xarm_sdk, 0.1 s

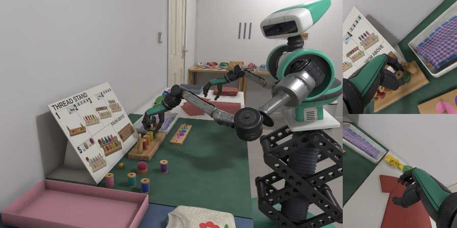R 451 -293 113, 27 -1 -96, 96 -5 27, 47, tips 14 16 124, 21 78 125, 4 78 125, -13 78 122, -28 80 110. L 667 196 61, 10 4 -99, -99 5 -10, 17, tips 16 -31 124, 23 -62 125, 6 -64 125, -10 -43 56, -22 -42 51. Base. Camera 331 1307 496, 21 -93 -30, -97 -22 1
right.set_servo_cartesian([450.8, -292.7, 112.6, 164.4, -0.2, 87.1])
right.set_gripper_position(415)
right.move_thumb(14.4, 15.8, 124.3)
right.move_index(20.8, 77.6, 125.1)
right.move_middle(4.2, 77.9, 125.1)
right.move_ring(-12.5, 78.1, 121.9)
right.move_little(-27.8, 79.6, 109.6)
left.set_servo_cartesian([667.1, 195.9, 60.9, -174.3, 2.5, -92.7])
left.set_gripper_position(154)
left.move_thumb(15.7, -30.8, 124.0)
left.move_index(23.4, -61.9, 124.5)
left.move_middle(6.1, -64.5, 124.6)
left.move_ring(-10.0, -43.1, 56.1)
left.move_little(-22.0, -42.1, 50.9)
base.move(0.0, 0.0, 0.0)

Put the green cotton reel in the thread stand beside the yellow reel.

right.set_servo_cartesian([450.8, -292.6, 112.6, 164.4, -0.2, 87.1])
right.move_thumb(14.5, 15.6, 124.3)
right.move_index(20.8, 77.7, 125.1)
right.move_ring(-12.5, 78.7, 121.9)
right.move_little(-27.8, 79.4, 109.6)
left.set_servo_cartesian([667.3, 195.9, 58.1, -174.3, 2.5, -92.7])
left.set_gripper_position(24)
left.move_thumb(17.0, -54.0, 115.9)
left.move_index(21.6, -51.9, 121.8)
left.move_middle(5.7, -51.9, 119.1)
left.move_ring(-10.1, -43.3, 56.0)
left.move_little(-21.7, -42.1, 50.8)
